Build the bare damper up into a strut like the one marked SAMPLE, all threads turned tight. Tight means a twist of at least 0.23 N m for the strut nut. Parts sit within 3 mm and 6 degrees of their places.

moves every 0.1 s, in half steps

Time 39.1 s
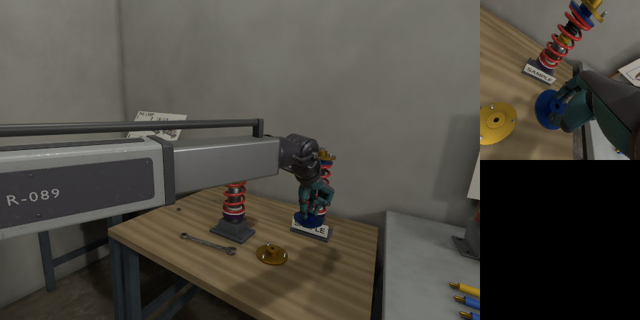C513 R554570407501600500573499568027t515525622i524567623m507567623r492528567l483531558e516521372

R440416544
R439416545
R439416545500502500500
R439416545
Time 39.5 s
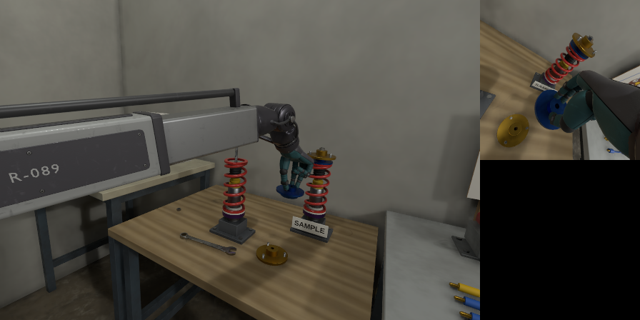C513 R539549417501600500574499567027t515525622i524567623m507567623r492528565l483531557e504505379

R439416545
R440416544
R439416545
R439418545
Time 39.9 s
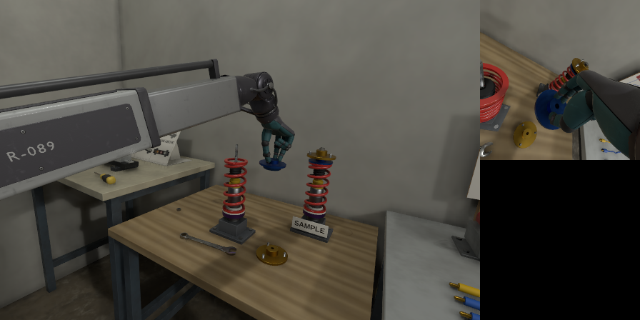C513 R526531427501600500574499567027t515525622i524567623m507567623r492528565l483531557e492490387

R437418546
R437420546
R435422547
R434432548
